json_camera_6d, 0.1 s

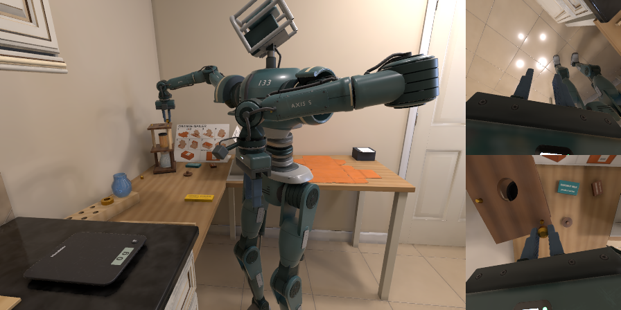R -410 -221 1484, 0 89 46, 99 -6 11, 18. L 49 106 586, 4 96 28, -30 -25 92, 37. Base. Camera 536, -3 -96 -28
{"right": {"position": [-0.410, -0.221, 1.484], "rotation": [-0.121, -0.456, 0.882, 0.993, -0.056, 0.108], "gripper": 0.018}, "left": {"position": [0.049, 0.106, 0.586], "rotation": [-0.955, 0.120, -0.273, -0.295, -0.253, 0.921], "gripper": 0.037}, "base": [0.000, 0.000, 0.000]}

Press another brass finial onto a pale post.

{"right": {"position": [-0.411, -0.219, 1.487], "rotation": [-0.122, -0.456, 0.882, 0.993, -0.056, 0.108], "gripper": 0.000}, "left": {"position": [0.049, 0.106, 0.586], "rotation": [-0.955, 0.120, -0.273, -0.295, -0.253, 0.921], "gripper": 0.037}, "base": [0.000, 0.000, 0.000]}
